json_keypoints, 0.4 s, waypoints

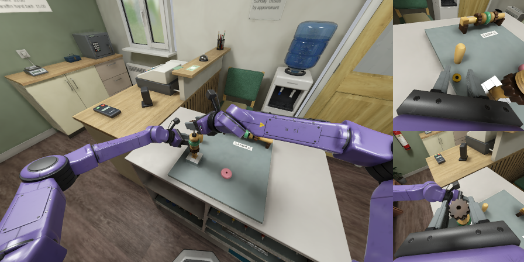R 546 43 266, 58 61 -54, 72 -69 -1, 46. L 638 72 66, 42 -70 -57, -86 -51 0, 39. Base. Camera 133 5 606, 73 5 -68, 6 -100 0
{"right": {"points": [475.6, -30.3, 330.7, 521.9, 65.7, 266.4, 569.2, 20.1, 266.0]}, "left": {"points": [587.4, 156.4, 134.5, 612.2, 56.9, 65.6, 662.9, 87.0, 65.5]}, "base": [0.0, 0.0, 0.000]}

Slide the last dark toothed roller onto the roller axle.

{"right": {"points": [475.9, -30.8, 325.5, 525.9, 61.6, 261.3, 565.9, 23.0, 260.9]}, "left": {"points": [587.3, 156.6, 134.5, 612.1, 57.0, 65.6, 662.8, 87.2, 65.5]}}
